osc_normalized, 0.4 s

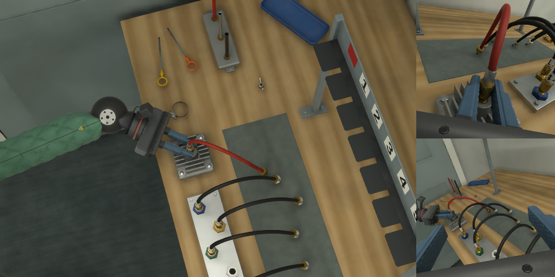R 580 4 1074, 43 87 -22, 89 -45 -3, 110. L 555 425 866, 86 -44 -26, -45 -89 1, 17. Camera 580 -157 2430, 1 36 -93, 99 -12 -3

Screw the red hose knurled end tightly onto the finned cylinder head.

[0.002, 0.004, -0.001, 0.000, 0.000, 0.001, -1.00, -0.002, 0.000, -0.003, 0.000, 0.002, -0.617, 1.00]
